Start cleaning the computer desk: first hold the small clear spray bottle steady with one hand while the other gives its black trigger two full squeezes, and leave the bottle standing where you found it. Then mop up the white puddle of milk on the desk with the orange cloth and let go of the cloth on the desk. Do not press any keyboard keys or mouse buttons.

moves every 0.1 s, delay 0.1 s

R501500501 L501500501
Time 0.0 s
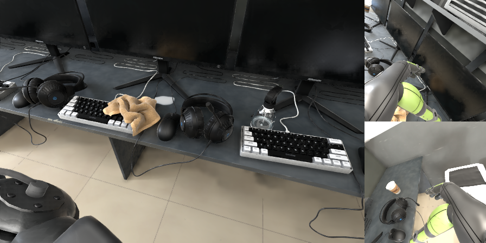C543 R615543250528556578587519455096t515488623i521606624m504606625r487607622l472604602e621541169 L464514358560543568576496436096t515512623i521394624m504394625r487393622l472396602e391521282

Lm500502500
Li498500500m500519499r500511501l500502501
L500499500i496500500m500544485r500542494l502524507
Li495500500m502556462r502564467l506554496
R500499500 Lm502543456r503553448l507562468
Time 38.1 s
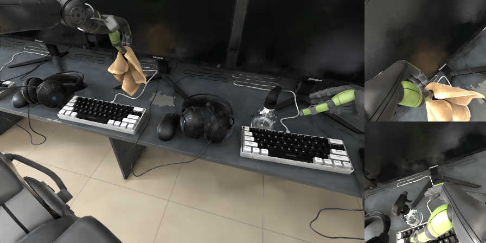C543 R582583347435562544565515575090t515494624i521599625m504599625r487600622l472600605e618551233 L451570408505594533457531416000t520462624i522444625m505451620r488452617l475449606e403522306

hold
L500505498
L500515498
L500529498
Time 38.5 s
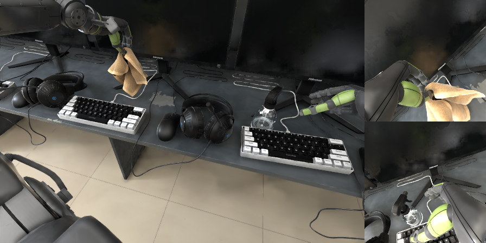C543 R582583347435562544565515575090t515494624i521599625m504599625r487600622l472600605e618551233 L451575408505594533456532416000t520462624i522444625m505451620r488452617l475449606e403523306

L500540498e506502509
L500546498e507505511
L500546498e500519511
L500541498e491533508
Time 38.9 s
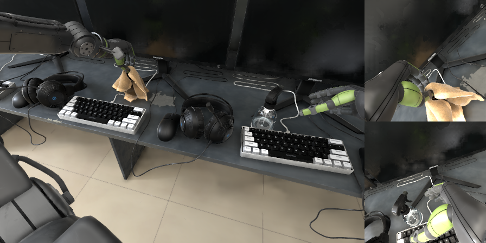C543 R582583347435562544565515575090t515494624i521599625m504599625r487600622l472600605e618551233 L451593408505594532456531416000t520462624i522444625m505451620r488452617l475449606e404527310

L500532499501500499500e488538505
L499526499e490534503
L500522498e493527501
L500517498
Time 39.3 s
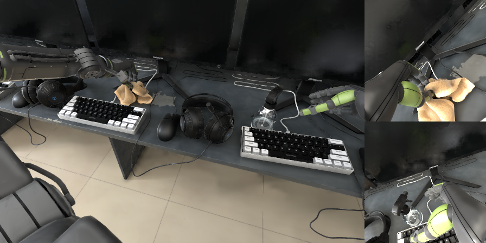C543 R582583347435562544565515575090t515494624i521599625m504599625r487600622l472600605e618551232 L452606408506594533456532416000t520462624i522444625m505451620r488452617l475449606e400541312

L500514498
L500507499
hold
hold
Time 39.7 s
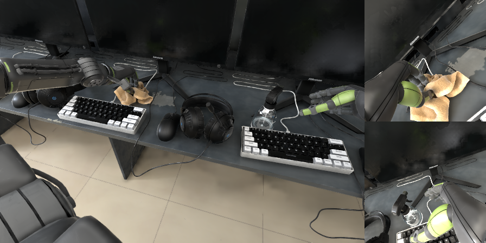C543 R582583347435562544565515575090t515494624i521599625m504599625r487600622l472600605e618551232 L451611408505594533456532416000t520462624i522444625m505451620r488452617l475449606e400546312

hold
hold
L500499498
hold
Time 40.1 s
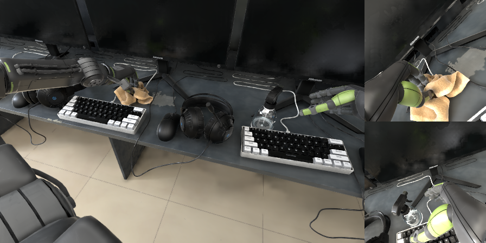C543 R582583347435562544565515575090t515494624i521599625m504599625r487600622l472600605e618551232 L451611408506594533456532416000t520462624i522444625m505451620r488452617l475449606e400546312

L501499498
hold
hold
hold
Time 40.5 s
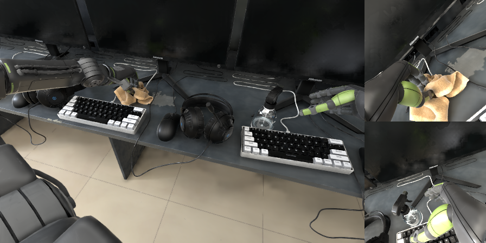C543 R582583347435562544565515575090t515494624i521599625m504599625r487600622l472600605e618551232 L452611408506594533456532416000t520462624i522444625m505451620r488452617l475449606e400546312

Lt494515500i499486501m499479506r499479505l495480503
Lt494531499i498475500m499461505r499467505l497471504
Lt493538497i498464498r500470504
Lt498521499i500479499m500483500l500484500
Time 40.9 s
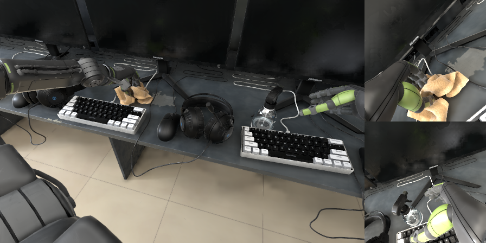C543 R582583347435562544565515575090t515494624i521599625m504599625r487600622l472600605e618551232 L452611408506594533456532416061t513492623i520416624m504416626r487421622l472422610e400546312

L500498498t501505500i501493500m500496499r500491500l501491499
Lt502499502i501504502r500499500l500496499
Lt502489501i500510501m500503500r500502500l500501500
Lt501480499i500513499m500506499l500503500
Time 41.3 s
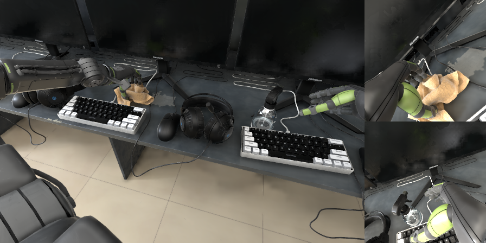C543 R582583347435562544565515575090t515494624i521599625m504599625r487600622l472600605e618551232 L452611408506594533456532416057t515490625i521419626m504416625r488419622l472418609e399546312

Lt502476497i500514498m500508499r500504500l500503500
Lt501484497i500511498m500509499r500507500l500507500
Lt500494499i500508500m500509500r500511500l500510500
Lt499502501i500504501r500511500l500510500
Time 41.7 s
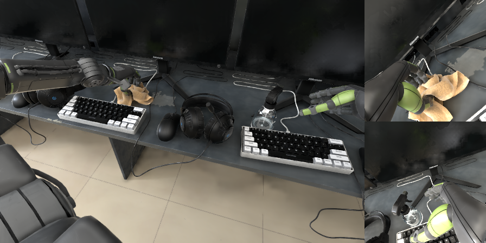C543 R582583347435562544565515575090t515494624i521599625m504599625r487600622l472600605e618551232 L452611408506594533456532416026t516471622i521432624m504427624r488428622l472426609e399546312

L500495497t499505502m500505501r500508500l500508500
L500489495r500506500l500506500
L500481493i500501500m500503500r500505500l500505500
L500476491m500503500
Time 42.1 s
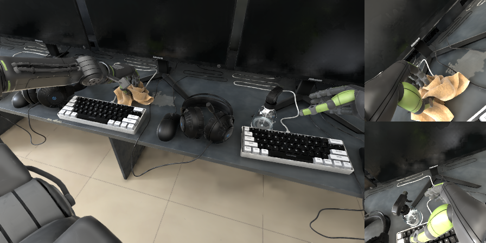C543 R582583347435562544565515575090t515494624i521599625m504599625r487600622l472600605e618551232 L451605406505594533456532416027t515475624i521434625m504431625r488436622l472434609e399542311

L499473489t500501500r500503500l501503500
L498472489t500512501i500486501m500488501r500487500l499483500
L497470488t500515501i500482501m500486501r500479500l501481500
L497466487t500513500m500486500l499482500
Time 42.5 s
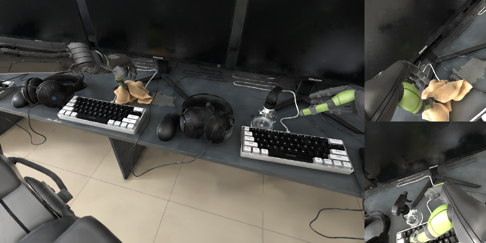C543 R582583347435562544565515575090t515494624i521599625m504599625r487600622l472600605e618551232 L450593402506594533457532416050t515486625i521420626m504421626r488422622l472419610e400529306

L496462487m500492500l501491499e516452485
L496462486r500496499e513460483
L497466487t500501500m500498500e503478482
L498475490
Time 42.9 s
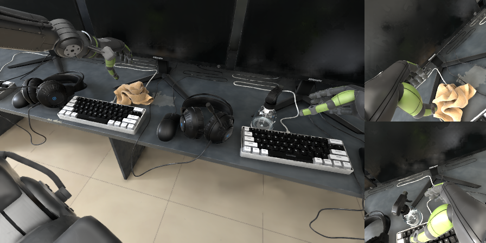C543 R582583347435562544565515575090t515494624i521599625m504599625r487600622l472600605e618551233 L448578397505594534457533416059t515490624i521416626m504416626r488416621l472413609e404512299

L499485493
L500492497
L501497498
hold
